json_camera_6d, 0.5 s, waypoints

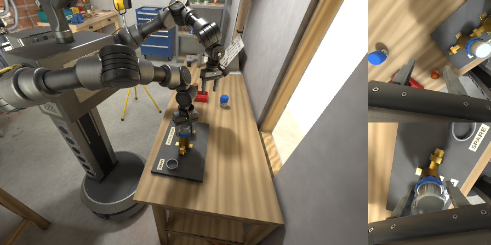R 4 45 812, -3 75 66, -92 23 -31, 67. L 136 -176 902, -4 75 66, -90 26 -34, 62. Base. Camera 692, 4 -75 -66
{"right": {"position": [0.004, 0.045, 0.812], "rotation": [0.385, 0.621, -0.683, -0.922, 0.233, -0.308], "gripper": 0.067}, "left": {"position": [0.136, -0.176, 0.902], "rotation": [0.428, 0.610, -0.667, -0.903, 0.259, -0.343], "gripper": 0.062}, "base": [0.000, 0.000, 0.000]}

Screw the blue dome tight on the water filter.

{"right": {"position": [0.003, 0.045, 0.813], "rotation": [-0.325, 0.617, -0.716, -0.945, -0.238, 0.224], "gripper": 0.047}, "left": {"position": [0.136, -0.176, 0.902], "rotation": [0.428, 0.609, -0.667, -0.903, 0.259, -0.343], "gripper": 0.062}, "base": [0.000, 0.000, 0.000]}
